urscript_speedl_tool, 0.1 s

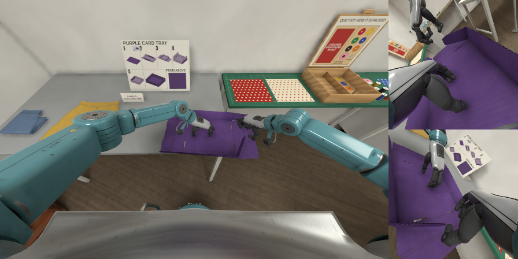R 241 515 343, -3 100 3, -54 -4 84, 27, tips 17 18 106, 16 76 107, 6 44 74. L 40 583 374, 1 100 1, -100 1 -8, 64, tips 15 -7 124, 21 -86 125, 4 -87 125. Base. Head 0 55. Camera 600, 0 82 57, 100 0 0

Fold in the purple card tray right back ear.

speedl(in_tool([-0.081, 0.081, -0.002, 0.21, -0.01, 0.50]), a=5) # right
rq_move(183) # right
set_thumb([0.000, 0.000, 0.000]) # right
set_index([0.000, 0.000, 0.000]) # right
set_middle([0.000, 0.000, 0.000]) # right
speedl(in_tool([0.000, 0.000, 0.000, 0.00, 0.00, 0.00]), a=5) # left
rq_move(124) # left
set_thumb([0.000, 0.000, 0.000]) # left
set_index([0.000, 0.000, 0.000]) # left
set_middle([0.000, 0.000, 0.000]) # left
set_base([0.000, 0.000, 0.00])
set_head([0.00, 0.00])
